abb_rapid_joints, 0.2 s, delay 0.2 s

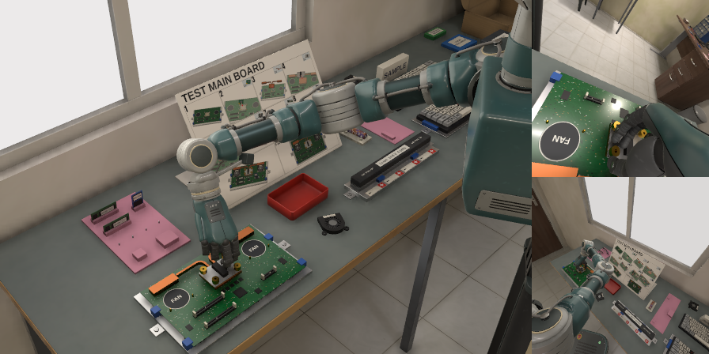R joints 64 4 -70 52 91 -86 -89, 544 93 855, 5 -7 -100, -66 75 -8, 17, tips 15 31 125, 24 63 125, 6 63 126, -10 40 66, -21 39 59. Torso joints 731. Base. Camera 189 948 1802, 23 -75 -63, -96 -29 0
MoveAbsJ [63.9,4.3,-70.2,52.0,91.2,-86.0,-89.3], vmax, fine, tool0;
g_MoveTo 17.1;
Set_thumb [14.7,30.9,124.8];
Set_index [23.6,62.8,125.3];
Set_middle [6.3,63.2,125.6];
Set_ring [-9.8,40.4,65.9];
Set_little [-21.4,39.0,59.1];
Set_torso [731.2];
Set_base [0.0,0.0,0.0];

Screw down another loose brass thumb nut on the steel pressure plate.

MoveAbsJ [63.5,4.3,-70.3,51.9,90.8,-85.4,-89.0], vmax, fine, tool0;
g_MoveTo 11.6;
Set_thumb [14.7,35.4,124.8];
Set_index [23.6,59.8,125.3];
Set_middle [6.3,59.2,125.6];
Set_ring [-9.8,40.5,66.1];
Set_little [-21.6,39.4,58.6];
